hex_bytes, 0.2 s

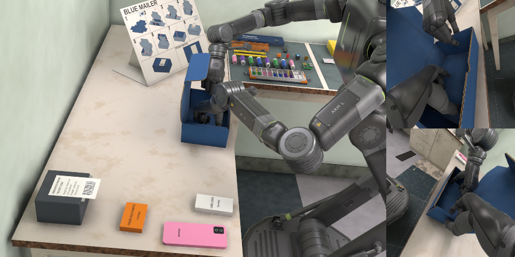R 152 820 1460, 1 100 1, -14 1 -99, 3, tips 15 33 123, 16 59 124, 7 45 65, -10 42 58, -22 41 53. L 129 859 1314, 0 100 0, 51 0 -86, 57, tips 16 2 124, 15 -97 125, 6 -44 73, -10 -40 65, -21 -40 58. Base. Camera 1694, 5 55 83, 100 -9 0

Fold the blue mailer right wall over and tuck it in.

80780080A7F67F87FEFFF7FD83E7E58097D37ED8018007EF80380E7DF7FA80D7F98008008008008008006D1800800800800800800800800800800800800800800800800800800
